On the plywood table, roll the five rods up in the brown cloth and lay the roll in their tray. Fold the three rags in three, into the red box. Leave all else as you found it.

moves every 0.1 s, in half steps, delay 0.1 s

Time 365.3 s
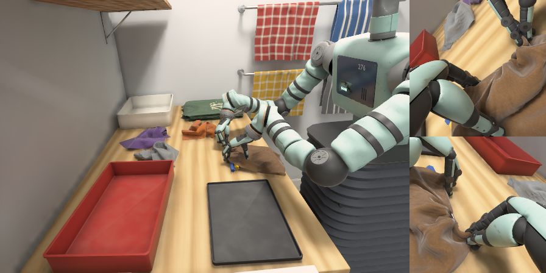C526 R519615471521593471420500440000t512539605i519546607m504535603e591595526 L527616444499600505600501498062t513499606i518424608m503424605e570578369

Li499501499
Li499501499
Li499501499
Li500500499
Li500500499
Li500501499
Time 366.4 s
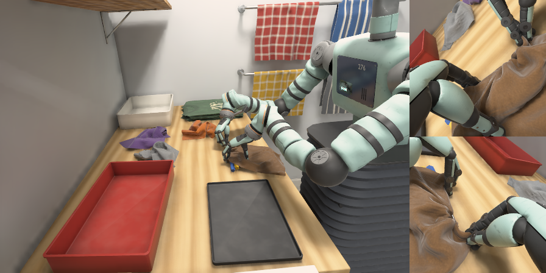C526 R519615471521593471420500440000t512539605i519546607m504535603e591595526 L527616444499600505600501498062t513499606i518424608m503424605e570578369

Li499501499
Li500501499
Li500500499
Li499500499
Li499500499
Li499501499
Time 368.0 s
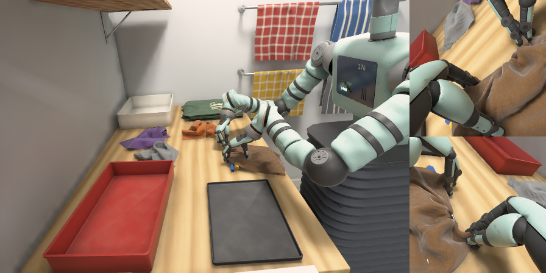C526 R519615471521593471420500440000t512539605i519546607m504535603e591595526 L527616444499600505600501498062t513499606i518424608m503424605e570578369

Li499501499
Li500501499
Li500500499
Li500501499
Li499501499
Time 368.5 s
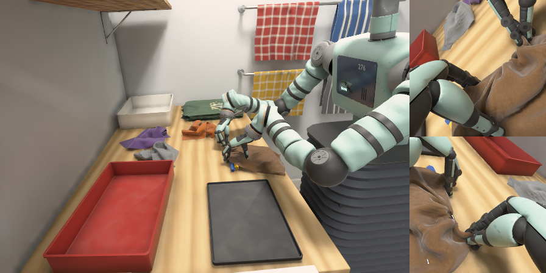C526 R519615471521593471420500440000t512539605i519546607m504535603e591595526 L527616444499600505600501498062t513499606i518424608m503424605e570578369

Li499501499
Li499500499
Li499500499
Li499501499
Li500501499
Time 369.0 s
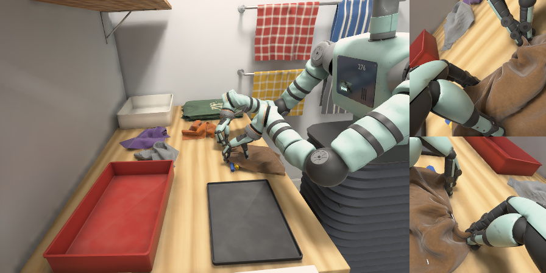C526 R519615471521593471420500440000t512539605i519546607m504535603e591595526 L527616444499600505600501498062t513499606i518424608m503424605e570578369

Li500501499
Li500501499
Li499501499
Li499501499
Li499501499
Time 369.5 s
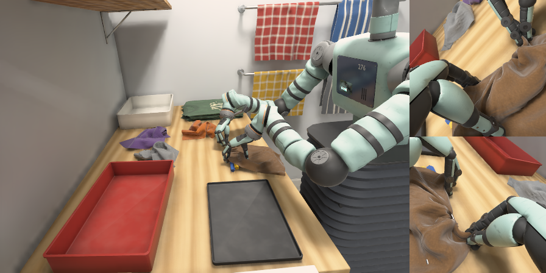C526 R519615471521593471420500440000t512539605i519546607m504535603e591595526 L527616444499600505600501498062t513499606i518424608m503424605e570578369

Li499501499
Li499501499
Li500500499
Li500500499
Li500501499
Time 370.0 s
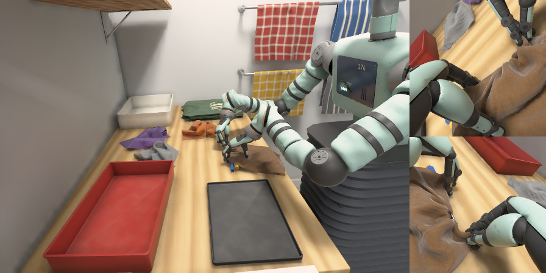C526 R519615471521593471420500440000t512539605i519546607m504535603e591595526 L527616444499600505600501498062t513499606i518424608m503424605e570578369

Li499501499
Li499501499
Li499501499
Li499501499
Li500501499
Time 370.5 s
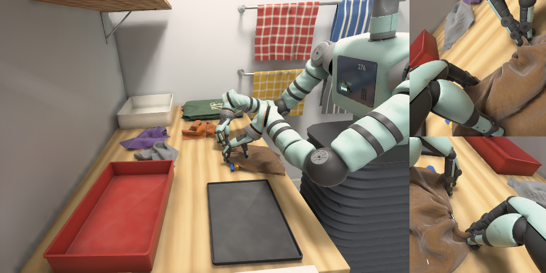C526 R519615471521593471420500440000t512539605i519546607m504535603e591595526 L527616444499600505600501498062t513499606i518424608m503424605e570578369

Li500501499
Li500501499
Li499501499
Li499501499
Li499501499
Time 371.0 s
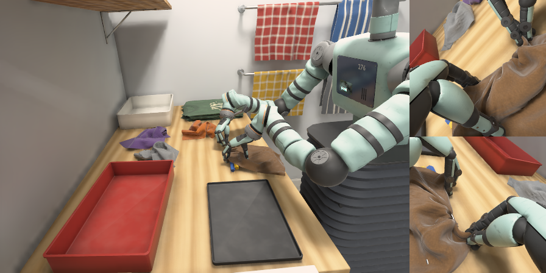C526 R519615471521593471420500440000t512539605i519546607m504535603e591595526 L527616444499600505600501498062t513499606i518424608m503424605e570578369

Li499501499
Li500501499
Li500501499
Li500501499
Li499501499
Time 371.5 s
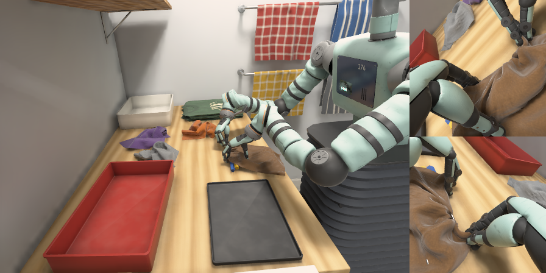C526 R519615471521593471420500440000t512539605i519546607m504535603e591595526 L527616444499600505600501498062t513499606i518424608m503424605e570578369

Li499501499
Li499501499
Li499501499
L501496498i500501499
Li500501499
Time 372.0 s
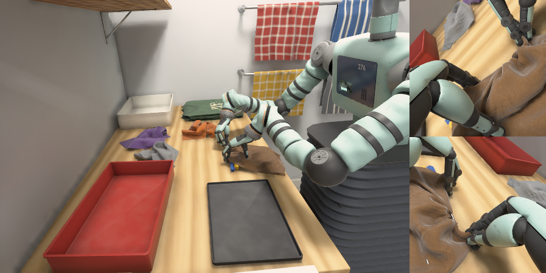C526 R519615471521593471420500440000t512539605i519546607m504535603e591595526 L527616444499600505600501498062t513499606i518424608m503424605e570578369

Li500500499
Li499500499
L501496498i499500499
Li499500499
Li500500499
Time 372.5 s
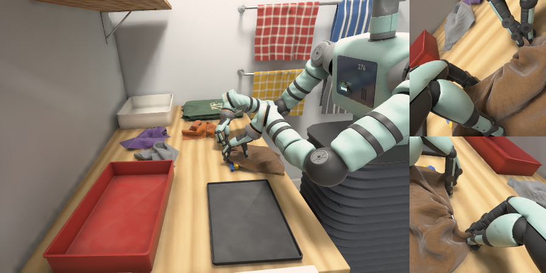C526 R519615471521593471420500440000t512539605i519546607m504535603e591595526 L526615444499600505600501498061t513498606i518425608m503424605e570578369

Li500498499
L503498499i500498499
Rt504530484i495474487m500495497 Li500495499
Rt503523490i496479491m500498499 Lt500503499i500493498m500497500
Rt502517493i497483493m500500499 Lt500510498i500488497m500491500
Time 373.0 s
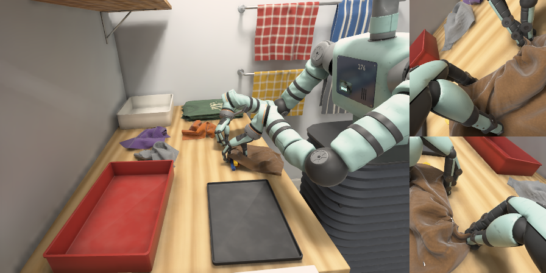C526 R519615471521593471420500440000t513539605i520546607m504536603e591595527 L526615444499600505600501498056t513495607i517427608m503424605e570578369

Lt500515496i500485496m500487500
Lt500513497m500489500
Rm500499500
hold
hold
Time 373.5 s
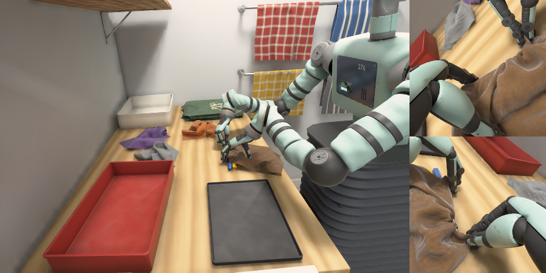C526 R519615471521593471420500440000t512538605i517546606m504535603e591595527 L526615444499600505600501498081t513511603i517415605m503410605e570578369

hold
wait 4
L504480498
L504464498
L502458497
L503458499
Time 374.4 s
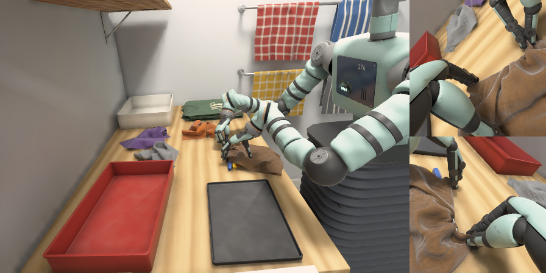C526 R519615471521593471420500440000t512538605i517546606m504535603e591595527 L527612444499600505600501498081t513511603i517415605m503410605e570578369

L503472499
hold
hold
hold
hold
L500496493500508500500t500495501i500503500m500505500
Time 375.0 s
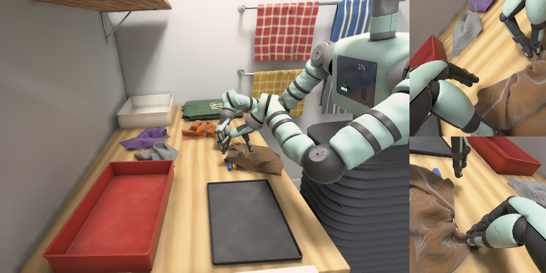C526 R519615471521593471420500440000t512538605i517546606m504535603e591595527 L527606444499600505600501498081t513511603i517415605m503410605e569576370

L500494486498518499500t500490501i500508500m500511500
L499492480498526499500t500486501i501508500m500512500
L499492477497532498500t500487500i501506499m500512500
L500492476497534498500t500488500i500507499m500512500e494474457
L500492476497536498500t500494500i500509499m500511500
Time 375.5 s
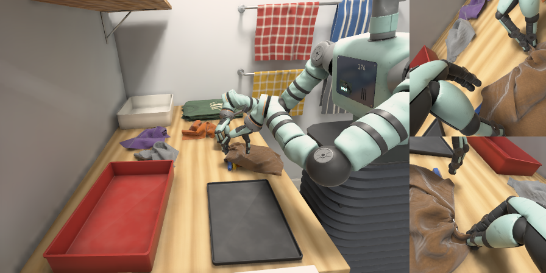C526 R519615471521593471420500440000t512538605i517546606m504535603e591595527 L526605440501600503598499479061t513497605i518424606m503423605e568573362

L497492476497536498500t500494500i500508500m500505500
L497490476497534498500t500496500m500504500
L500492476497534498500t500496500i500501500m500501500
L500492476498534496500t500499500i500501500m500502500
L499492477496534495500t500498500i500502500
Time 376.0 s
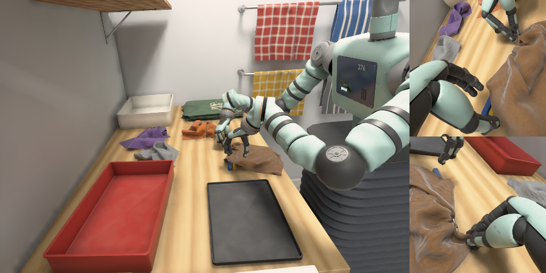C526 R519615471521593471420500440000t512538605i517546606m504535603e591595527 L526604434503600499585496447042t513488604i518434606m503433605e568567352

L499492477495536497500t500499500i500501500
L498492474497536498500
L500492476497534498500i500499500
L499496480497534498500
L497500483497536498500
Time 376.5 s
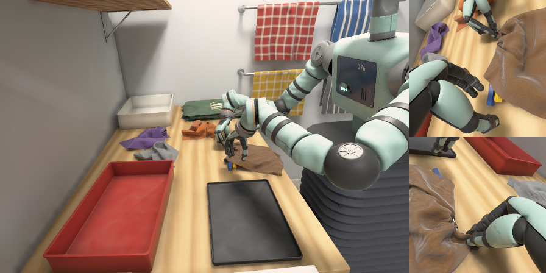C526 R519615471521593471420500440000t512538605i517546606m504535603e591595527 L525603427505600494562492422039t513487605i518435606m503434605e568562345

L496502488494536498500
L496504492494534498500
L495508497496534499500
L497510498496534499500
L497510498494534498500
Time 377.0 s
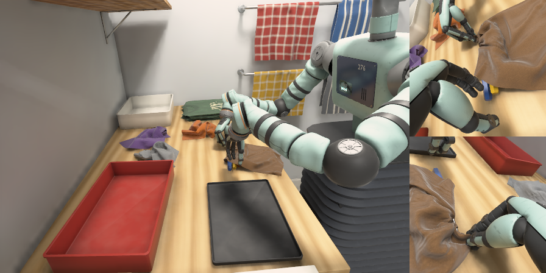C526 R519615471521593471420500440000t512538605i517546606m504535603e591595527 L523604424503599488533487406040t513487605i518434606m503434605e567561346

L497510498494534498500
L497508498496526499500
L498506499498518499500
hold
hold
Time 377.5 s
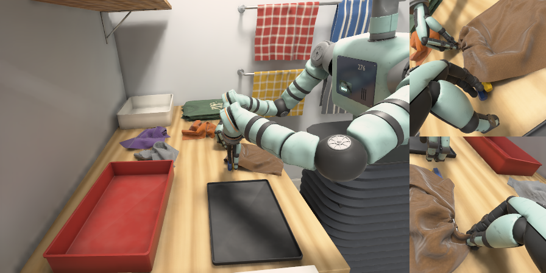C526 R519615471521593471420500440000t512538605i517546606m504535603e591595527 L522608423501599483506483402040t513487605i518434606m503434605e565561350

L501496498499500502500
hold
hold
hold
hold
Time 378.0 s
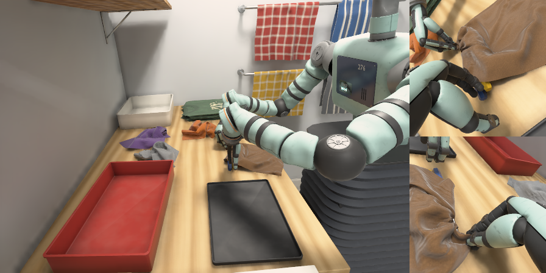C526 R519615471521593471420500440000t512538605i517546606m504535603e591595527 L522608423500598483505483402040t513487605i518434606m503434605e565561351

hold
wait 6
L501498503500504500500
L495500507500508500500
L493500510500510500500
L492502512500514500500
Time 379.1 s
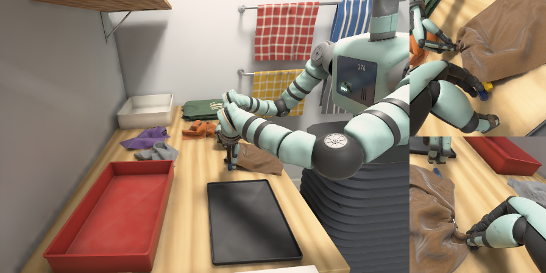C526 R519615471521593471420500440000t512538605i517546606m504535603e591595527 L521608424500598483501483402040t513487605i518434606m503434605e564561352

L494506508500510500500
L497510505500504500500
L500510500499502502500
L501506498
hold
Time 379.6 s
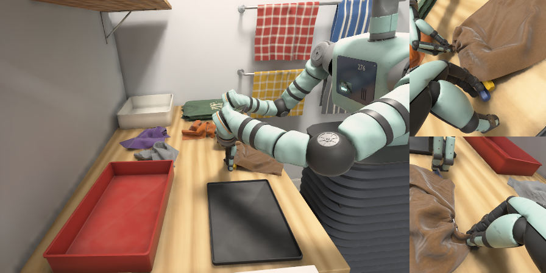C526 R519615471521593471420500440000t512538605i517546606m504535603e591595527 L519611426499598482495482402040t513487605i518434606m503434605e563562356

L503498499
hold
hold
hold
L501500498i500501500
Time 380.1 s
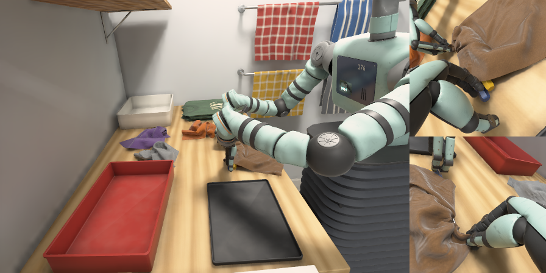C526 R519615471521593471420500440000t512538605i517546606m504535603e591595527 L519611426499598482495482402039t513487605i518435605m503434605e563562356

L501502498
L501506498
hold
L502506497i500499500
hold
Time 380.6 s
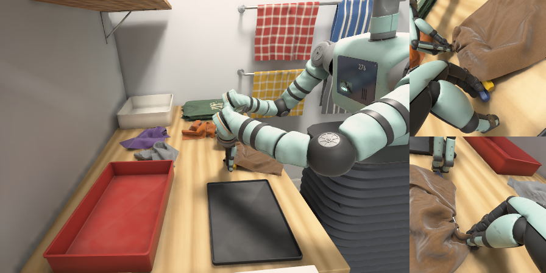C526 R519615471521593471420500440000t512538605i517546606m504535603e591595527 L519611426499599483495483402038t513487605i518436605m503435605e563562356

hold
hold
L501506496i499498500
hold
hold
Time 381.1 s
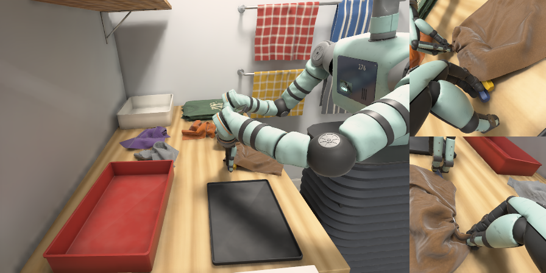C526 R519615471521593471420500440000t512538605i517546606m504535603e591595527 L519611426498599483495483402038t513487605i518436605m503435605e564562356

hold
Li500498501m501499501
hold
hold
Li499497501
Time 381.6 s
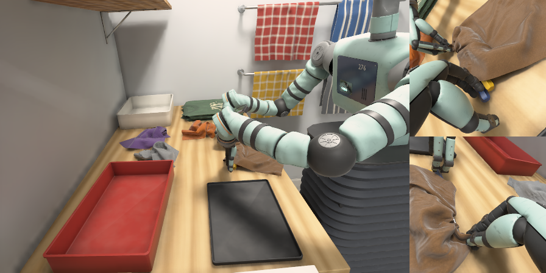C526 R519615471521593471420500440000t512538605i517546606m504535603e591595527 L519611426498599483495483402039t513487605i518436605m503435605e564562356

hold
Lm501498500
hold
hold
hold
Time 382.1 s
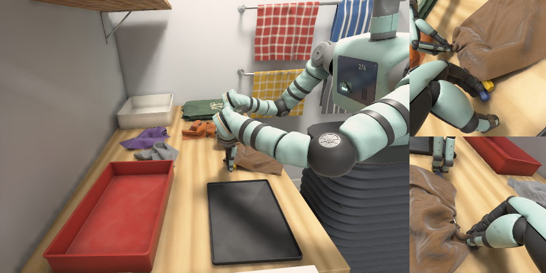C526 R519615471521593471420500440000t512538605i517546606m504535603e591595527 L519611426499599483495483402039t513487605i518436605m504435605e564562356

Li499497500
L501506498
Li499496500
hold
Lm500499501
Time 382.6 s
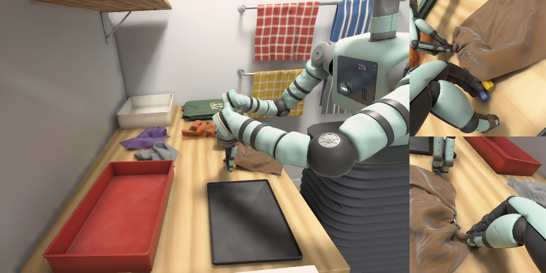C526 R519615471521593471420500440000t512538605i517546606m504535603e591595526 L519611426499599483495483402039t513487605i518435605m504435605e564562356

hold
hold
Li500496501
hold
L502506497
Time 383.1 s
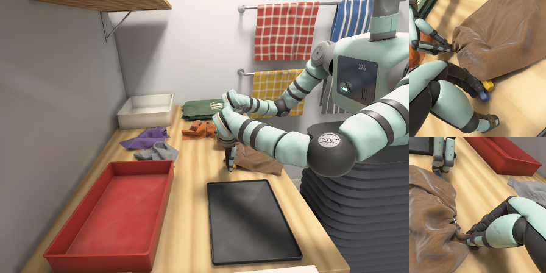C526 R519615471521593471420500440000t512538605i517546606m504535603e591595527 L519611426498599483495483402039t513487605i517436605m503435605e564562356

hold
hold
Li500495500
hold
hold
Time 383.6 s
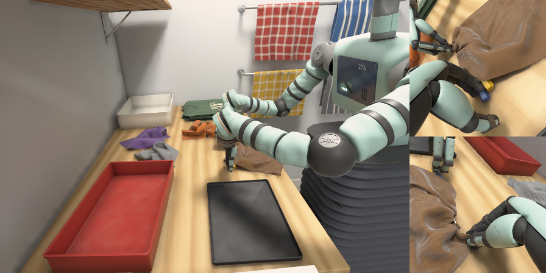C526 R519615471521593471420500440000t512538605i517546606m504535603e591595527 L519611426498599483495483402039t513487605i517435605m503435605e564562356

hold
hold
hold
hold
hold
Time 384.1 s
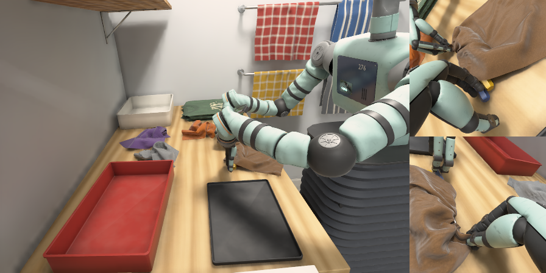C526 R519615471521593471420500440000t512538605i517546606m504535603e591595527 L519611426498599483495483402039t513487605i518435605m503434605e564562356

hold
Li501495501
hold
hold
R503496502 Lm500500501
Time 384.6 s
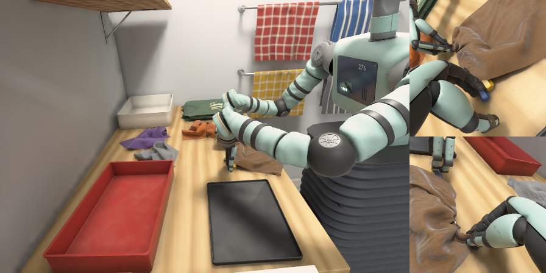C526 R519615471521593471420500440000t512538605i517546606m504535603e591595527 L519611426498599483495483402039t513487605i518435606m504435605e564562356

R504496505
R504498508 Li499495500
R505498511 L501506498
R505496511
R505496511t503519493i499482493 Lm501499500
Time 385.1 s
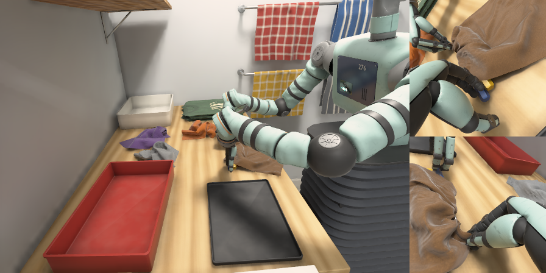C526 R520614472521593471420500440000t512538605i517546607m504535603e592595528 L519611426498599483495483402039t513487605i518435605m503435606e564562356

R504496512t503523490i499479491m500498499 Li499496500
R504496512t503526488i497477490m500497498
R505496511501500498500t503528487i495476489
R505496511t502521491i496480491m501499499 Li498498500
R504496512t503523489i496478490m501498499 Li498499500
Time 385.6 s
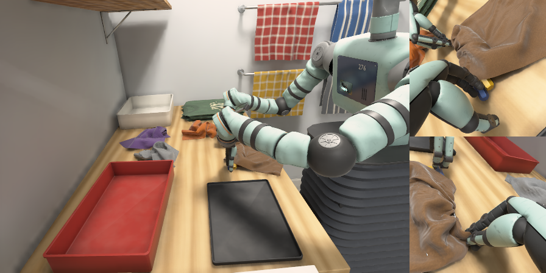C526 R521614475522593472420501440000t512539605i520547607m503535603e593595530 L519611426498599483495483402040t513487605i518433605m503435605e564562356

R504496512t504526487i495476489m501497498
R504498512t502520492i496479492m500498499 Li498500500
R504498512
R504496512t502523489i495477490m499497498 Li498501500
R502496511t503528486i494475488m500496497
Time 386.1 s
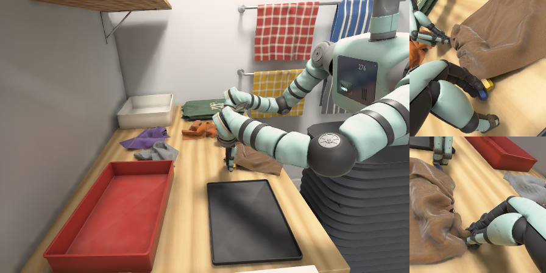C526 R522614478522593472420501440000t513539605i520547607m504536603e594594532 L519611426498599483495483402040t513487604i518432605m503435605e564562356

R501496513t504530484i494472487m500495497 Li499502500
R503496514t505532482i494470485m501495497
R503498514 Li499503500
R502496511
R503496509t505523487i496480489m500498499
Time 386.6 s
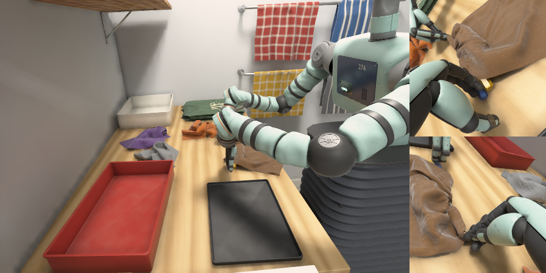C526 R522614482522593472420501440000t511547602i518539604m504533601e595593534 L519611426498599483495483402039t513487604i517434605m504436605e564562356

R503498509t506524485i496480488m500497498 Lm501498502
R502498508t506525485 Li500501501
R501496506 L501506496
R502496504t502492503i500504502m499509505
Rt502489503 Lm500497501
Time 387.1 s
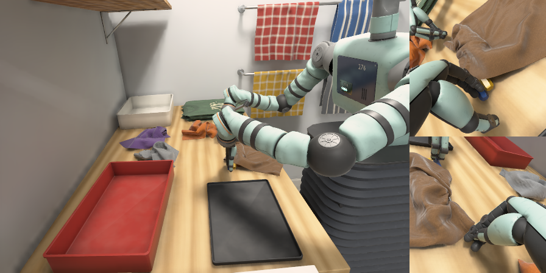C526 R522613485522593472420501440000t511547602i518538604m504533601e596593536 L519611426498599483495483402038t513487604i518436606m504436605e564562356

Lm500496501
Rt501491502m499508504 Lm499496501
Rt501495501i500498499m499507503 Li500500499
Rt500493502i500499500m498508504
Rt500493502i501500501 L502506497i500499499m500496502
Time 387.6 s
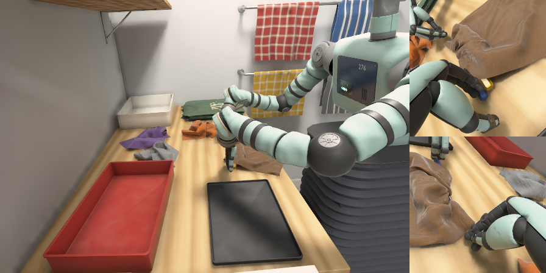C526 R522613485522593472420501440000t511545602i519541605m504533600e596593536 L519611426498599483495483402038t513487605i518436605m503436605e564562356

R498498499t499493502
Rt499491502i501501500m498508505 Lm500495502
Rt499492502
hold
Rt498494501 Lm500494502
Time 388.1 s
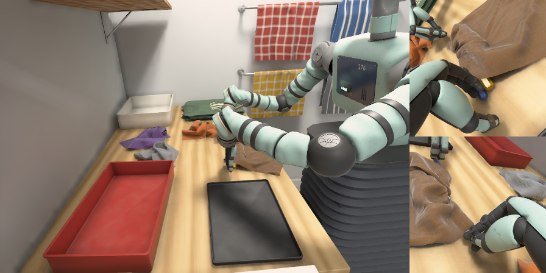C526 R522614485522593472420501440000t512544601i520540605m504533600e596592536 L519611426498599483495483402038t513487605i518435605m503436605e564562356

Ri501502500m497508505
hold
Rt498495501i502502501
Rt497495501
Lm501494503
Rt497495501i502501500m496508505
R501494498502504501500t496490502i502505501m496512506 Lm501493503
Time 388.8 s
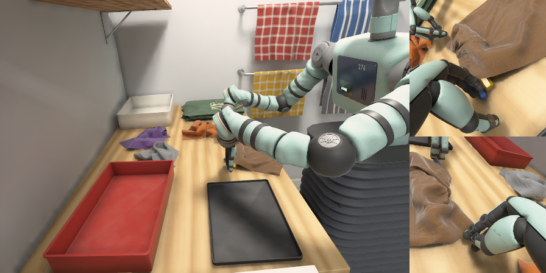C526 R522614485522593472420501440000t512544600i521540605m504533600e596593536 L519611426498599483495483402039t513487605i518435605m503436605e564562356

R502490497503508502500t496476504i502518504m495524508
R502484494507512505500t496466504i502532504m494537508e505506493
R501482491508518506500t496464502i501531502m496534505 L502506497
R501480491508520506500t499478500i500516500m501519499 Lm500492502
R501480491510520507500t501489499i499509498m502509498 Lm499492502
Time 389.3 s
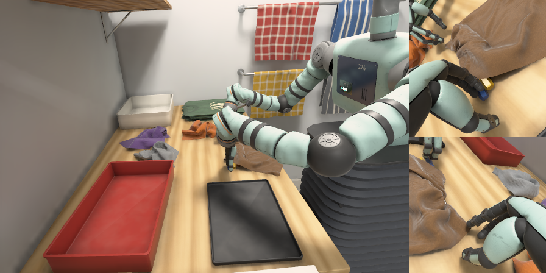C526 R522611484516595474414501448038t509515604i523566609m499564608e597593535 L519611426498599483495483402039t513487605i518435605m504436605e564562356

R502484490511518505500t502496500i498505498m502504499
R502486487509518504500i497504498m502502499
R502486487509520504500i497503498
R502488487509520504500t501500501
R503492485509520504500t501500501m501500500
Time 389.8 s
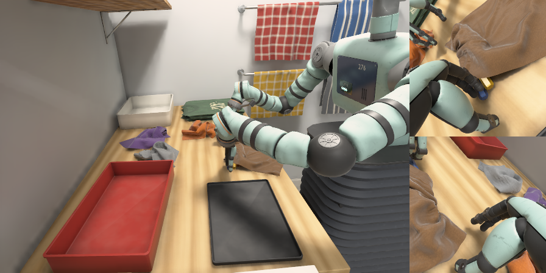C526 R522607481508598481406500465055t510505603i520572608m502573606e597594533 L519611426498599483495483402039t513487605i518435605m503435605e564562356

R503494482509520501500i499501498 Li500500501m501494501
R503496482509520501500t501501500
R503498482509520501500t501501500e491512467 Lm502495501
R501496481510520502500m501500500
R501496481510520502500t501500501 Li499499500m502497500
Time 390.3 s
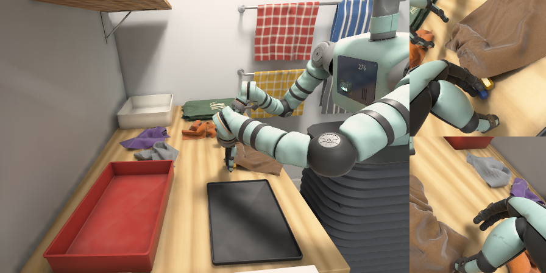C526 R522607477502599488401501485055t512505604i518573605m503573606e595597527 L519611426498599483495483402040t513487605i519435605m503432606e564562356

R501498484509516501500 Li498499500
R501498488504512501500 Lm502498500
R502496494502508501500
R501496498502502501500 Lm502499501
Lm502500501
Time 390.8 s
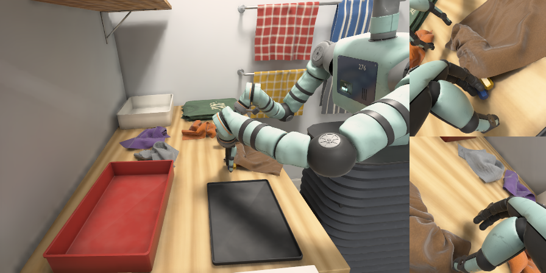C526 R522606474500600494400500499056t512505605i518573605m504573606e594599520 L519611426498599483495483402040t513487604i518436605m503432605e564562356

Li498498500
Lm502501501
hold
hold
R501498498 Li498497500m501502500
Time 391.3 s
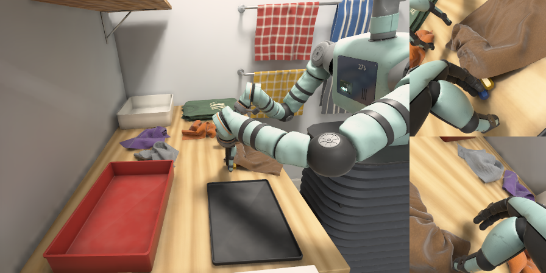C526 R522606474500600495400500498055t512505605i518573605m504573606e593599520 L519611426498599483495483402040t513487604i517436605m504433606e564562356

hold
Lm501502500
Li499497501m501502500
hold
Li500496501
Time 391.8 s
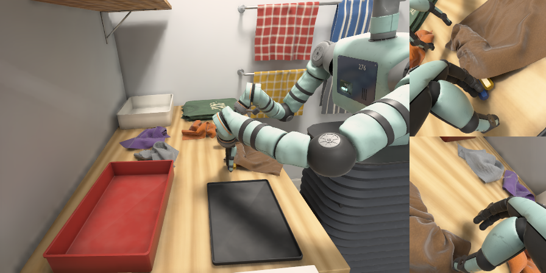C526 R522606474500600495400500498055t512505605i518573605m504573606e593599520 L519611426498599483495483402038t513487604i516436605m504435605e564562356

hold
hold
Li501496500
Lm499500500
Lm499499500
Li501496501
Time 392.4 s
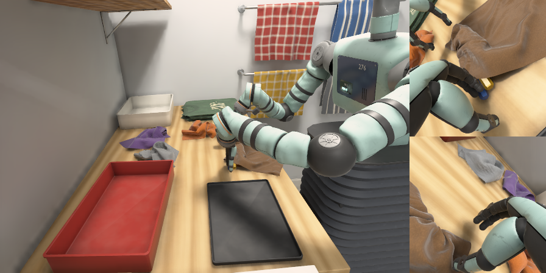C526 R522606474500600495400500498055t512505605i518573605m504573606e593599520 L519611426498599483495483402038t513487605i517435605m504436605e564562356

Li502496501
hold
L501504498
Li500495501
L501506498
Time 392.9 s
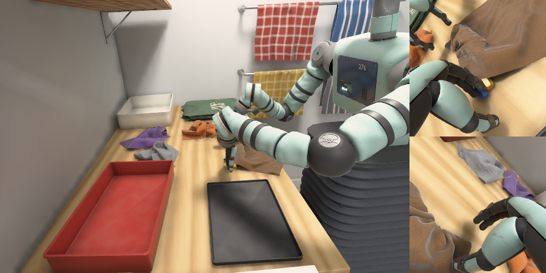C526 R522606474500600495400500498055t512505605i518573605m504573606e593599520 L519611426499599483495483402039t513487605i519435605m504435605e564562356

hold
hold
Li498498500
Li498499500
hold
